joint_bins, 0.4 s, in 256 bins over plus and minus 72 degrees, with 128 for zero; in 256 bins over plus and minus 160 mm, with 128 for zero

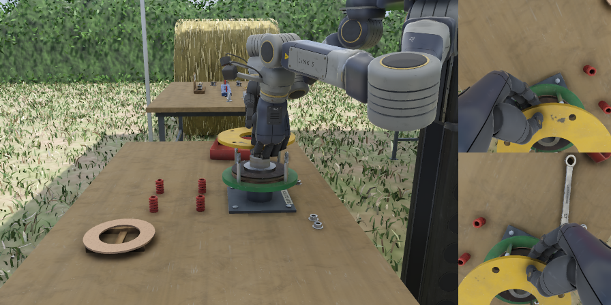R joints 47 56 -75 113 66 -100 156, 417 -86 185, 17 77 -61, -9 -61 -79, 4, tips 16 44 120, 21 63 125, 4 63 125, -13 65 122, -28 63 109. L joints 51 73 -88 113 78 -83 161, 417 90 183, 17 -77 -61, 9 -60 79, 5, tips 16 -44 120, 21 -64 125, 4 -63 125, -13 -65 122, -28 -66 109. Torso joints 640. Base. Camera 505 991 424, -3 -96 -28, -100 3 -1

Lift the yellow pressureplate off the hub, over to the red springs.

112 139 136 94 132 137 112 0 127 129 128 128 128 128 128 128 128 128 128 128 128 128 128 112 133 134 93 134 131 109 0 128 128 128 128 128 128 128 128 128 128 128 128 128 128 128 128 128 128 128
